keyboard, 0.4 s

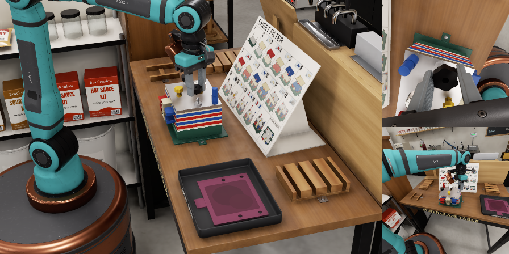R -16 724 1382, 1 100 0, -73 0 -68, 34. Camera 897, -2 52 85, 100 4 0

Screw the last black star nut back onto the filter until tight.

> d1 f14 w6 q5 x34
